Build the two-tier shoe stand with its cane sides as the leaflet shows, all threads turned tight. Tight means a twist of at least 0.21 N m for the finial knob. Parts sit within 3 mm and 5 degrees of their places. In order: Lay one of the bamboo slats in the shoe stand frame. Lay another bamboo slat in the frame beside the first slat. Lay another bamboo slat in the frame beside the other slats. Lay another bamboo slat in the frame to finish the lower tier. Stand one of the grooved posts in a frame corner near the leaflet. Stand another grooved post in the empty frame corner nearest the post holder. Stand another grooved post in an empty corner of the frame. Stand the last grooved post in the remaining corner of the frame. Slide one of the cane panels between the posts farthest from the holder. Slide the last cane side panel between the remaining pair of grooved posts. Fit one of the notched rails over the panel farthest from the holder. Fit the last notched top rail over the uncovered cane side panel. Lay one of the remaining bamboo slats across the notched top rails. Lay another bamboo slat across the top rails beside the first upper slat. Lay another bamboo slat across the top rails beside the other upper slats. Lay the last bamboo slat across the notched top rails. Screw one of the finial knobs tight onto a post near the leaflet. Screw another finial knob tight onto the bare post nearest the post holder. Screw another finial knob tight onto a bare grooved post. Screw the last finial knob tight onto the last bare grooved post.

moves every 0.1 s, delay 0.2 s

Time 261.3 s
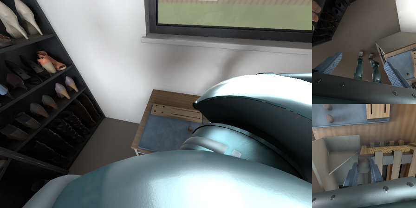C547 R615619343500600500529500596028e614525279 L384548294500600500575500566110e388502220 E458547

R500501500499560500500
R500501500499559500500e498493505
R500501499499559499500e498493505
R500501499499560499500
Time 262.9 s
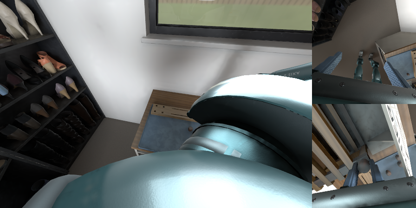C547 R615619343500600501434501425028e608512290 L384548294500600500575500566110e388503220 E458547

R500501499499535500509
hold
R500500500500502500500
R500500500
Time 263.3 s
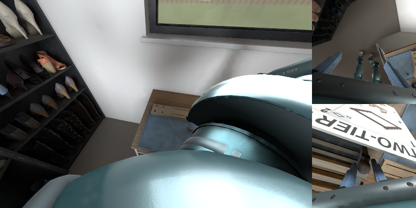C547 R615619343501600500405501469037e606509293 L384548294500600500575500566110e388502220 E458547

hold
hold
R500500500500475501500
R500500500500450501500e508510489
R500500500500441500500
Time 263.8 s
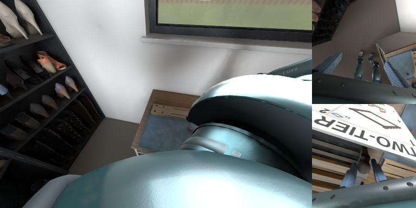C547 R615619343501600500406501465037e606510292 L384548294500600500575500566110e388502220 E458547

R500500500500441500500e507511489
R499500501501441500500
R500500501501441500500
R500500499500441500500e505510491
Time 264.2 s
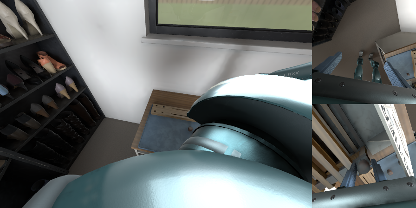C547 R615619343500600500467500406037e609515287 L384548294500600499575500566110e388503220 E458547

R500500500500440500500
R500500500500440500500
R500500500500440500500e504510492
R500500500500441500500
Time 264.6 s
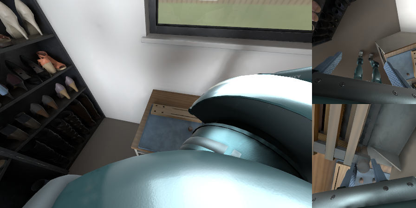C547 R615619343500600500553500415037e611518284 L384548294500600500575500566110e387503220 E458547

R500500500500441501500
R500500500500441501500e502506495
R500500500501440500500
R500500500501440500500e503509493
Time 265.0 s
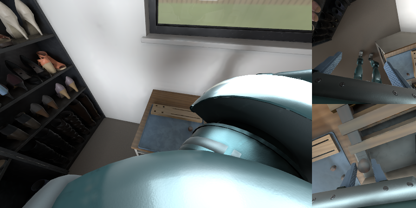C547 R615619343500600500599500487037e612522282 L384548294500600500575500566110e388503220 E458547

R500500500500441500500
R500500501500441500500
R500500501500440500500e501506497
R500500500500441500500
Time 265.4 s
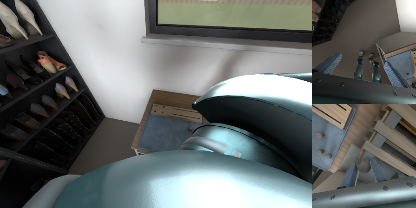C547 R615620343501600500572500569037e613524280 L384548294500600500575500566110e387503220 E458547

R500499500500441500500e502508494
R500499500500440501500
R500500500500445501463
R500501500500466500500
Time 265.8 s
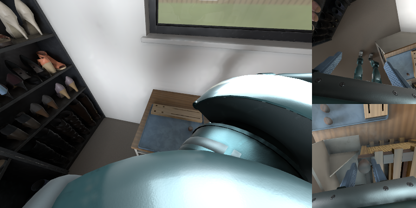C547 R615619343501600500491500600037e614527278 L384548294500600500575500566110e388502220 E458547

R500500500500487500500
hold
R500500500500505500500
R500501500500525500500e500500500
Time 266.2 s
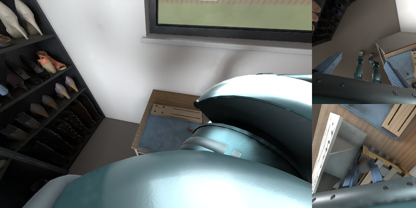C547 R615619343500600500450500587028e614527278 L384548294500600500575500566110e388503220 E458547

R500501500500547500500
R500501500500558500500e499496503
R500501500500559500500
R500501500500559500500e499496503
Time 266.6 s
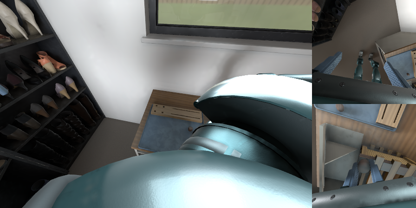C547 R615619343500600500496500600028e614526278 L384548294500600500575500566110e388503220 E458547

R500501500499559500500
R500501500499560500500e499496504
R500501500499560500500
R500501499499560500500e498494504
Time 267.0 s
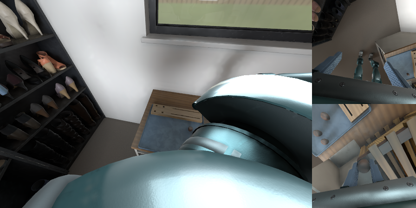C547 R615619343500600500575500566028e613524280 L384548294500600500575500566110e388502220 E458547

R500501499499559500500
R500501500499560500500e498494505
R500501500499560499500
R500501499499560499500e497492507
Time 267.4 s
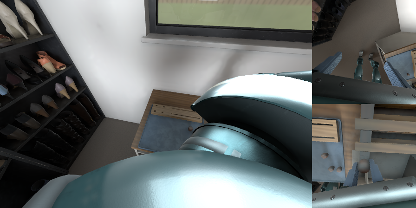C547 R615619343500600500599500483028e612521282 L384548294500600500575500566110e388502220 E458547

R500501499500559500500
R500501499499559500500e497493507
R500502500499560500500
R500502499499560500500e496492509
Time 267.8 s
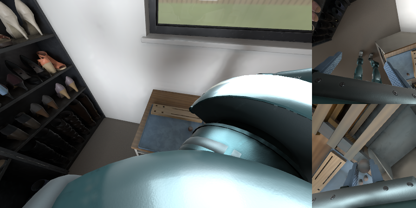C547 R615619343500600501549501413028e611517284 L384548294500600500575500566110e388502220 E458547

R500502499499559500500
R500502499498559500500e494491512
R500502499498560500500
R500501499498559500500e494492511
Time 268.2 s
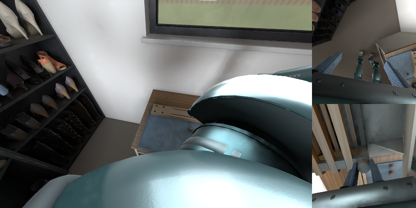C547 R615619343500600501463501407028e609513288 L384548294500600500575500566110e388503220 E458547

R500501499499555500510
R500501499499535501509
R500501499499513501500
hold
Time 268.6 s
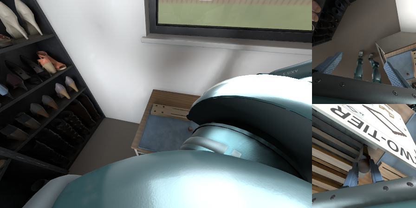C547 R615619343501600500407501464034e606510292 L384548294500600500575500566110e388503220 E458547

hold
hold
R500500501500475500500
R500500501501450500500e507509489
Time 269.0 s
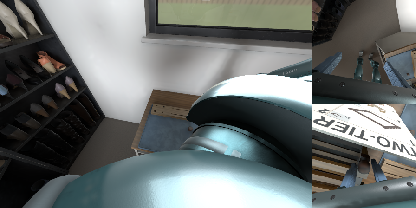C547 R615620343500600500405500469037e606510293 L384548294500600500575500566110e388502220 E458547

R500500500501442500500
R500500500500442500500e507512489
R500500500500441500500
R500500500500441500500
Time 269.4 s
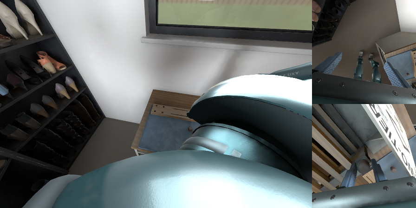C547 R615620343500600500456500410037e609514288 L384548294500600500575500566110e387503220 E458547

R500500500500441500500e504508492
R500500500500441500500
R500500500500441500500e504509492
R500500500500442501500
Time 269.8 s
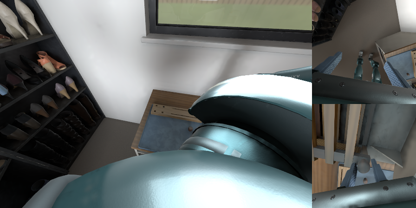C547 R615619343501600500542499409037e611518285 L384548294500600500575500566110e388502220 E458547

R500500500501442501500e504510491
R501500500501441500500
R500500500500441500500
R499500500500441500500e502507496
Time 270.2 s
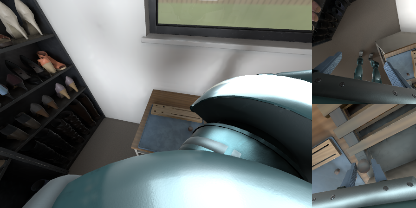C547 R615620343500600500597500474037e612521282 L384548294500600500575500566110e387503220 E458547

R499500501500442500500
R500500501500442500500e502508495
R500499500500441500500
R500500500500441501500
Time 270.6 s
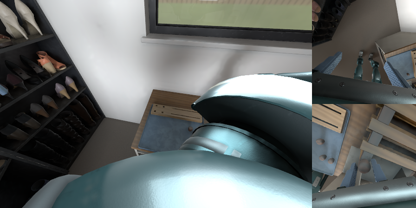C547 R615619343501600500582500558037e613524280 L384548294500600500575500566110e388502220 E458547

R501500500500441501500e502507495
R500500500500442500500
R500500500501442500500
R500500500500441500500e501506497
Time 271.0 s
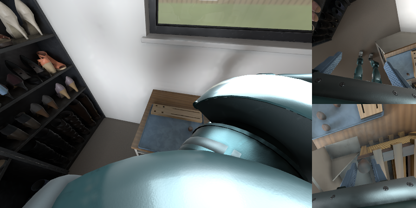C547 R615620343500600500507500600037e614527278 L384548294500600500575500566110e387503220 E458547

R500500500500441500500
R500500500500441500500
R500500500500441500500e501505497
R500500501500445500463
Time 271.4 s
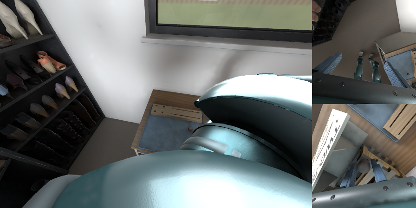C547 R615620343501600500427500569037e614528277 L384548294500600500575500566110e387503220 E458547

R500500500500466500500
R500500500500488500500
R500500500
hold
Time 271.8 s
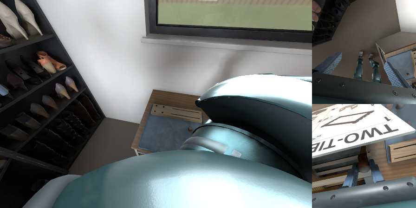C547 R615620343501600500403501523028e614530277 L384548294500600500575500566110e387503220 E458547

hold
R500500500500525500500
R500501500500549500500e500499501
R500501500500558500500
R500501500500559500500
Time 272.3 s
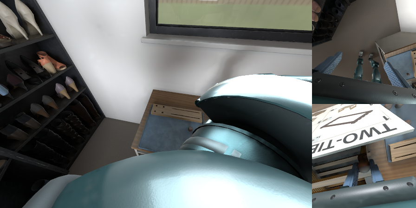C547 R615620343501600500411500546028e614529277 L384548294500600500575500566110e387503220 E458547

R500501500500559500500e499497502
R500501500500558500500
R500501499500559500500e499496502
R500501500500559500500
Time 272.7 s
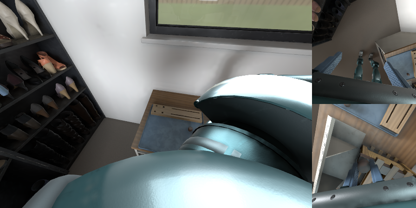C547 R615619343501600500479500598028e614527278 L384548294500600500575500566110e388503220 E458547

R500501500500559500500e499496503
R500501500499559500500
R500501500500559500500e499496503
R500501499500559500500
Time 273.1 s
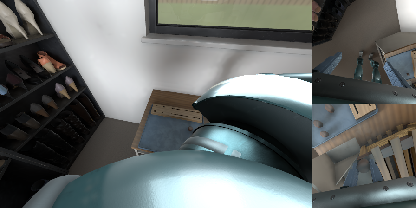C547 R615619343501600500562500578028e613525280 L384548294500600500575500566110e388502220 E458547

R500501500500559500500
R500501500499559500500e498494506
R500501500499559500500
R500501500500559500500e498495505
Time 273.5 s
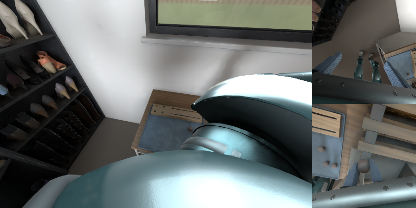C547 R615619343500600500600500491028e613522281 L384548294500600500575500566110e388502220 E458547

R500501500500558500500
R500501500499559500500e497492506
R500501500499559500500
R500501499499559500500e497493507
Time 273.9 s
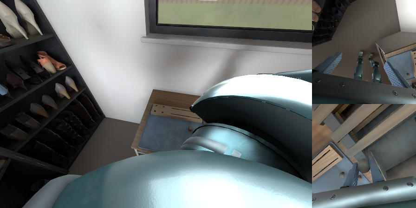C547 R615619343500600500565500424028e611519284 L384548294500600500575500566110e388502220 E458547

R500501499499559500500
R501501499499558500500e496493509
R501501499499559500500
R500501499498559500500e494491511
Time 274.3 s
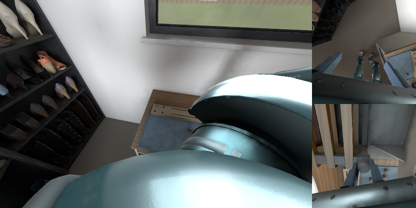C547 R615620343500600501483501401028e610515287 L384548294500600500575500566110e388503220 E458547

R500501499498559500500
R500501499499555500510e494492510
R500501499499535500509
hold
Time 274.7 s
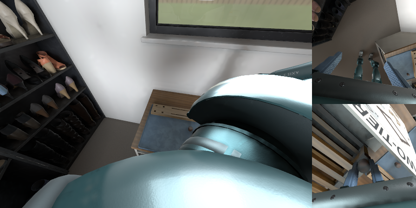C547 R615619343501600501413501450028e607511291 L384548294500600500575500566110e388502220 E458547

hold
hold
hold
R500500500500476500500
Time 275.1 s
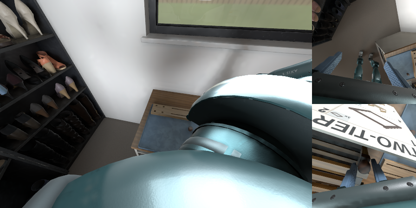C547 R615620343501600500405500469037e607510292 L384548294500600500575500566110e388502220 E458547

R500500500500451500500e507510490
R500500500500441500500
R500500500501441501500
R500500500500442501500e505509491
